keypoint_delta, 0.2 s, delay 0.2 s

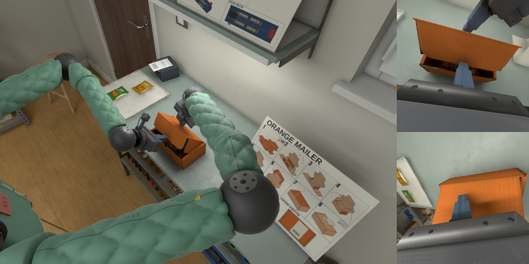R -67 820 738, -26 93 28, 63 38 -68, 0. L -142 829 661, 56 64 52, 68 0 -73, 0. Base. Camera 948, 0 77 64, 100 0 0

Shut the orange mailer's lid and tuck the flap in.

R494508494500500499500500499 L504519504500499500500499500 B500500500
